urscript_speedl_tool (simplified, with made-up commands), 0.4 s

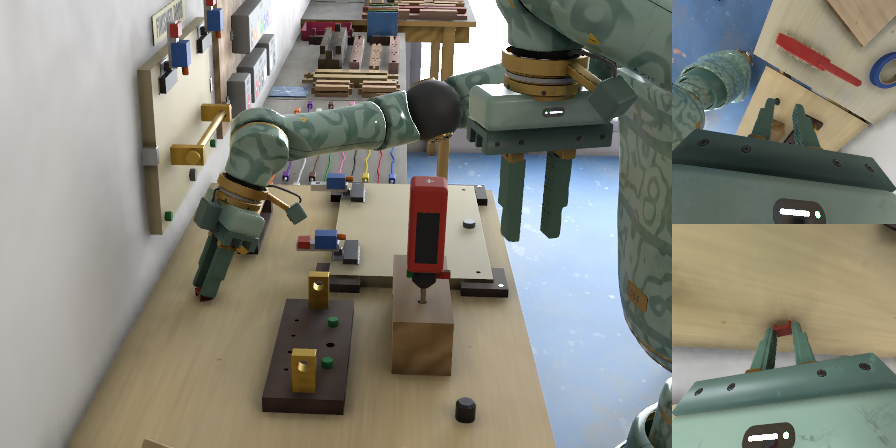R -176 573 1175, -36 91 -19, 44 -1 -90, 23. L 170 314 765, 0 100 0, -98 0 -22, 26. Base. Camera 593, 0 38 92, 100 0 0

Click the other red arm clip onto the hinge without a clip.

right: speedl(in_tool([-0.015, 0.000, -0.044, 0.00, 0.00, 0.00]), a=5)
right: rq_move(216)
left: speedl(in_tool([-0.106, -0.030, 0.036, 0.00, 0.00, -0.06]), a=5)
left: rq_move(201)
set_base([0.000, 0.000, 0.000])
